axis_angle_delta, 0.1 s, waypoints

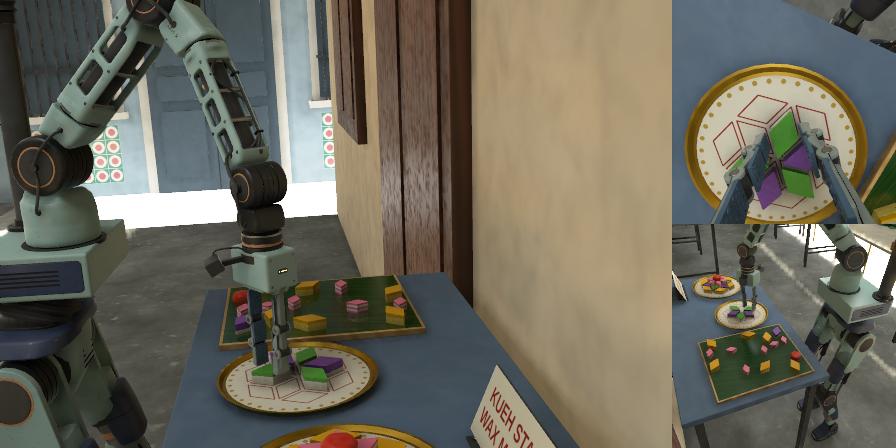R 407 -223 51, -1 0 -100, -64 77 0, 42. Base. Camera 489 -1303 524, 3 97 -24, 100 -5 -5

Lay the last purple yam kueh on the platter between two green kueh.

position: -0.3 1.1 2.4; gripper: 5.4
base: 0.0 0.0 0.0
